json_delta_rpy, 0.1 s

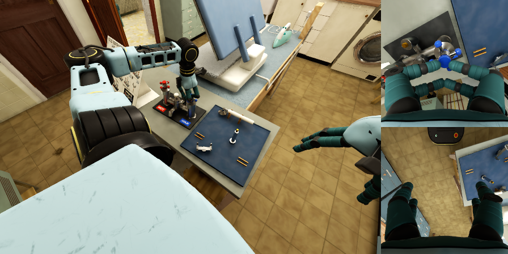R 411 -19 332, 0 0 -100, 0 100 0, 112, tips 19 -66 131, 19 66 131, -19 66 131, -19 -66 131. L 395 494 152, 0 0 -100, -11 -99 0, 11, tips 19 14 109, 19 -13 109, -19 -6 108, -19 6 108. Base. Head 54 53. Camera 96 61 633, 35 48 -80, 81 -59 0

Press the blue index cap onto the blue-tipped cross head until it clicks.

{"left": {"position": {"x": -1.0, "y": 0.5, "z": -2.4}, "grip": 0.00}}
